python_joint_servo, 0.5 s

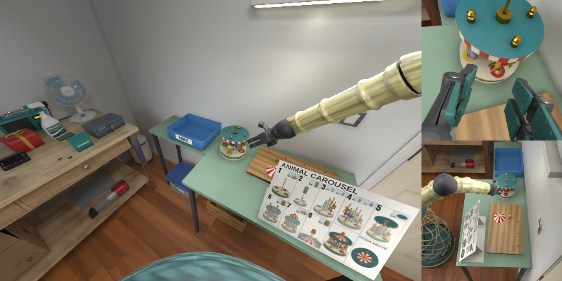R joints 136 17 22 110 35 -1 98, 804 -53 207, 46 45 -77, 70 -71 1, 48. Torso joints 671. Camera 133 23 712, 76 21 -62, 27 -96 0
arm.servo_j([2.375, 0.298, 0.385, 1.925, 0.617, -0.014, 1.708])
arm.gripper.move(0.048)
torso.move(0.671)

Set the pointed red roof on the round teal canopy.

arm.servo_j([2.355, 0.541, 0.312, 1.955, 0.462, -0.128, 1.510])
